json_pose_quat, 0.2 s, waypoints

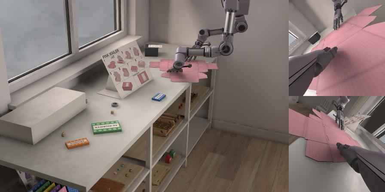R 278 -233 759, 6 5 -100, 54 84 7, 30, tips 56 104 74, 30 143 97, 5 156 98, -20 145 98, -44 120 88. L 367 199 758, 2 -4 -100, -28 96 -5, 33, tips 56 -103 74, 31 -145 93, 5 -158 94, -20 -147 94, -45 -123 84. Base. Camera 126 2822 1793, 17 -90 -41, -98 -18 1
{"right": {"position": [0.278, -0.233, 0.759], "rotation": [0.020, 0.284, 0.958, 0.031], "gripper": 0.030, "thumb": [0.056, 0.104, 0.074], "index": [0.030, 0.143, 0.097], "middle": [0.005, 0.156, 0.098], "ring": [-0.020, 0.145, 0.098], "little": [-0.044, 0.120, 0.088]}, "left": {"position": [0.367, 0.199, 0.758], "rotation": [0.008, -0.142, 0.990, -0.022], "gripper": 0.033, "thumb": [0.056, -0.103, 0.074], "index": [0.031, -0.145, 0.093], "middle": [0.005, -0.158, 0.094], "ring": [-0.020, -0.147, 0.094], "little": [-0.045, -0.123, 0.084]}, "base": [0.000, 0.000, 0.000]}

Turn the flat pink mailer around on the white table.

{"right": {"position": [0.343, -0.229, 0.750], "rotation": [0.000, 0.190, 0.982, 0.001], "gripper": 0.016, "thumb": [0.056, 0.103, 0.074], "index": [0.030, 0.139, 0.101], "middle": [0.005, 0.143, 0.112], "ring": [-0.020, 0.141, 0.102], "little": [-0.044, 0.121, 0.086]}, "left": {"position": [0.293, 0.216, 0.751], "rotation": [0.002, -0.233, 0.972, -0.001], "gripper": 0.019, "index": [0.030, -0.141, 0.098], "middle": [0.005, -0.146, 0.108], "ring": [-0.019, -0.141, 0.101], "little": [-0.044, -0.124, 0.084]}, "base": [0.000, 0.000, 0.001]}
